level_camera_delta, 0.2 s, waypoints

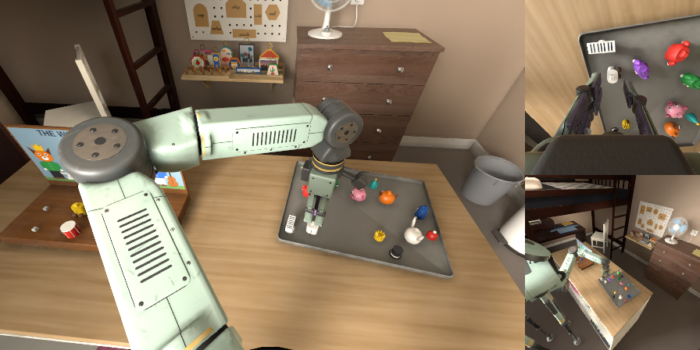R 132 479 400, 0 100 0, 38 0 92, 37. Base. Head 5 42. Camera 1354, 0 67 74, 100 0 0

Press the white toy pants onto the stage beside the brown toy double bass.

R500516500 B500500500 E500500
